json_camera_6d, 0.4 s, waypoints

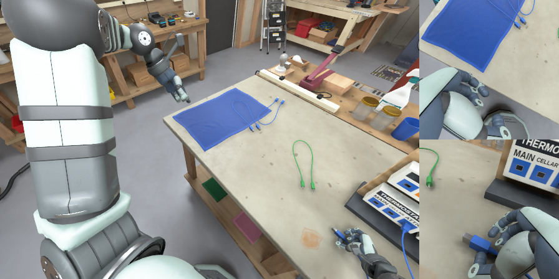R 452 333 601, -31 19 93, 83 -42 36, 16, tips 14 20 91, 14 59 92, 5 37 62, -8 34 56. L -63 -115 539, 57 82 4, 1 4 -100, 19, tips 14 -17 90, 14 -62 91, 5 -36 63, -8 -34 56. Base. Head 32 49. Camera 681, 0 -66 -75
{"right": {"position": [0.452, 0.333, 0.601], "rotation": [-0.458, -0.889, 0.026, 0.833, -0.418, 0.364], "gripper": 0.016, "thumb": [0.014, 0.020, 0.091], "index": [0.014, 0.059, 0.092], "middle": [0.005, 0.037, 0.062], "ring": [-0.008, 0.034, 0.056]}, "left": {"position": [-0.063, -0.115, 0.539], "rotation": [0.820, -0.572, -0.018, 0.009, 0.045, -0.999], "gripper": 0.019, "thumb": [0.014, -0.017, 0.090], "index": [0.014, -0.062, 0.091], "middle": [0.005, -0.036, 0.063], "ring": [-0.008, -0.034, 0.056]}, "base": [0.000, 0.000, 0.000], "head": [0.560, 0.849]}

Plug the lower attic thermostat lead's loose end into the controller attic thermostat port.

{"right": {"position": [0.452, 0.338, 0.606], "rotation": [-0.458, -0.889, 0.026, 0.833, -0.418, 0.363], "gripper": 0.016, "thumb": [0.014, 0.019, 0.091], "index": [0.014, 0.059, 0.092], "middle": [0.006, 0.037, 0.062], "ring": [-0.008, 0.034, 0.056]}, "left": {"position": [-0.063, -0.115, 0.538], "rotation": [0.820, -0.572, -0.018, 0.010, 0.045, -0.999], "gripper": 0.019, "thumb": [0.014, -0.017, 0.090], "index": [0.014, -0.062, 0.091], "middle": [0.005, -0.036, 0.063], "ring": [-0.008, -0.034, 0.056]}, "base": [0.000, 0.000, 0.000], "head": [0.557, 0.850]}
